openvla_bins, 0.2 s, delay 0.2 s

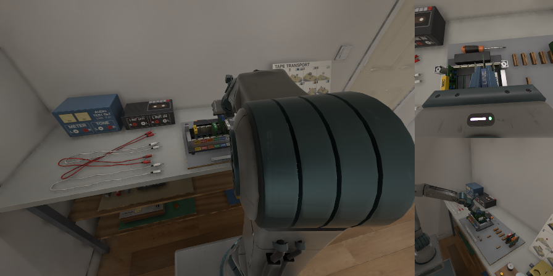R 62 -106 659, -15 12 98, 98 -14 17, 12. Base. Camera 504, 0 -76 -65

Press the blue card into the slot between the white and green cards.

128 137 136 128 128 128 0 128 128 128
